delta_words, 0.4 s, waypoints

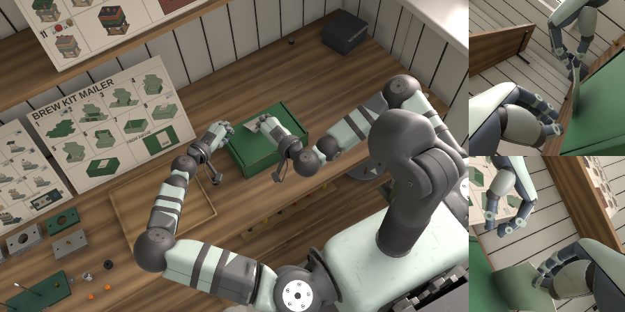R -49 1027 708, -29 64 71, -54 -72 43, 0, tips 13 35 104, 18 45 105, 3 42 106, -10 39 102. L -150 1052 698, 32 80 51, -43 60 -67, 6, tips 12 -30 104, 18 -49 106, 4 -49 105, -11 -49 103. Base. Camera 2030, -11 85 51, 99 13 0

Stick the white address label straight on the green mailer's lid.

R right 8 down 27 near 16 tipaway 2 tipleft 1t499507498i500494498m500499499r501498500 L right 55 down 18 away 39 tipaway 1 cw 3 open 1t500500500i500500500m500499500r500500500
